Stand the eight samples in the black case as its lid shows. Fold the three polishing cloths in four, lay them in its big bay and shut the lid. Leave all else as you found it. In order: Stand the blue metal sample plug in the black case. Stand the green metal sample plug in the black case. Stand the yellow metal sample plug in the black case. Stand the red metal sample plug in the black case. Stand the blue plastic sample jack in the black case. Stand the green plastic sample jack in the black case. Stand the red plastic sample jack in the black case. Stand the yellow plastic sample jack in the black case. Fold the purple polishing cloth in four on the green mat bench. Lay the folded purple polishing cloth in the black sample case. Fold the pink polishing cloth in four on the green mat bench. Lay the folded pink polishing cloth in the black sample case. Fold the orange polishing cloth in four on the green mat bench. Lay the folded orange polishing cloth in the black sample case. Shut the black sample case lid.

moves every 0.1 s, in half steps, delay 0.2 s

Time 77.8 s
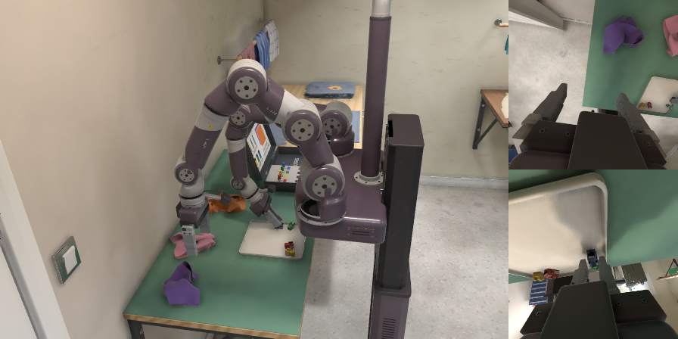C528 R509757611561578487521500598023e482643616 L450693501500600501524499597094e491580500

R500502500
R496506500
R492510501
R490512501
R492510503
hold
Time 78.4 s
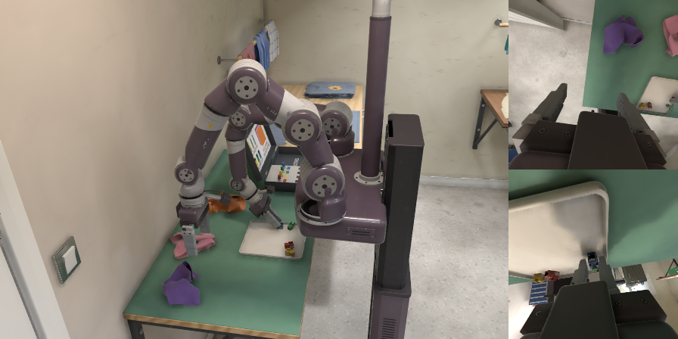C528 R508758611561578487521500598023e482646616 L450693501500600501524499597094e491580500

R500500500
hold
hold
R502498500500500502492
hold
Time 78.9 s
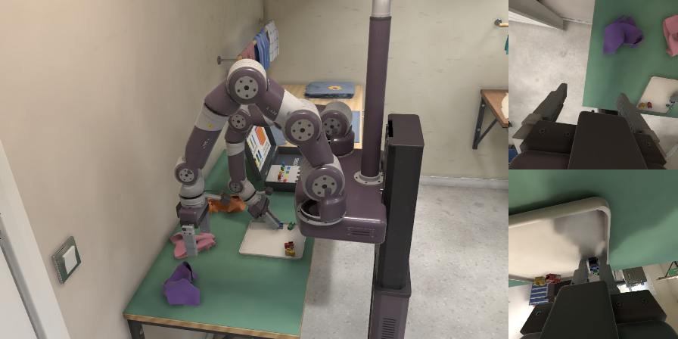C528 R507760611561578487521500598023e482646616 L450693501500600501524499597094e491580500

hold
R502500500500500500493
hold
R502498500500500500493
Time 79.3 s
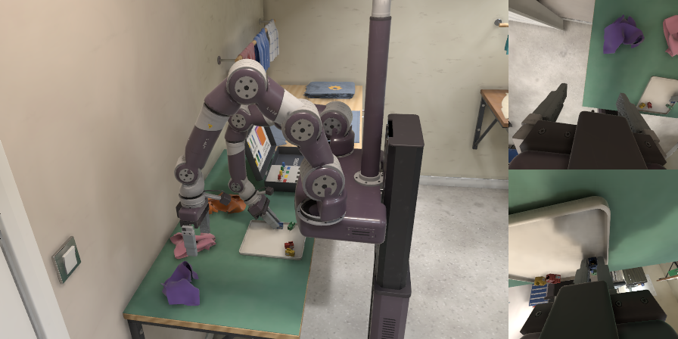C528 R507760611560579487521500598017e482646616 L450693501500600501524499597094e491580500

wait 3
R502474500
R502446502
R501422510500506504500
R504414520503512510500
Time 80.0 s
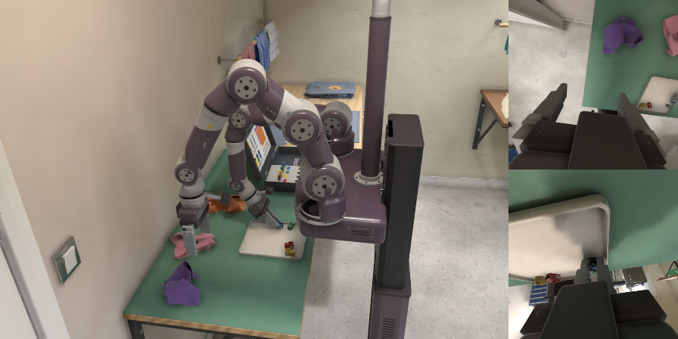C528 R507756611560579487521500598017e482641616 L450693501500600501524499597094e491580500

R506434534504518516500
R507460543506524519500
R506480550509526523500
R506486552511526523500
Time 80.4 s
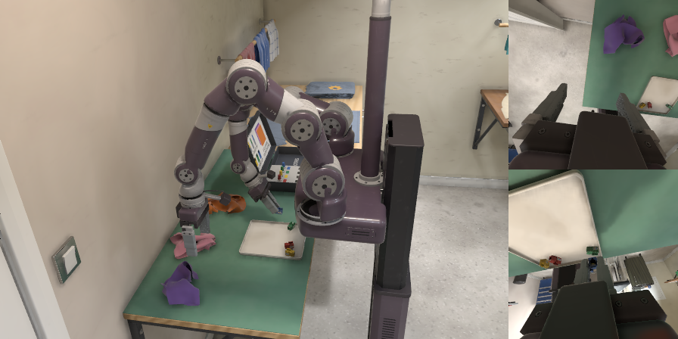C528 R507742616551584483531500595017e488624624 L450693501500600501524499597094e491580500

R506490552513526523500
R508490549513526523500
R508488549515526522500
R508488551515526522500
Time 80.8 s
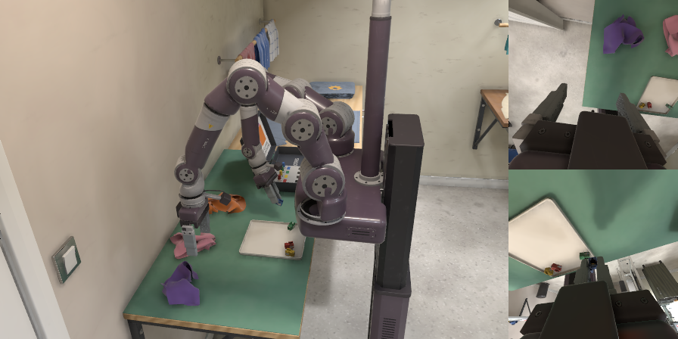C528 R508739627532593482549500587017e497617635 L450693501500600501524499597094e491580500

R508490553516526520500
R510492553518526518500
R510492551518526518500
R508490551518526520500
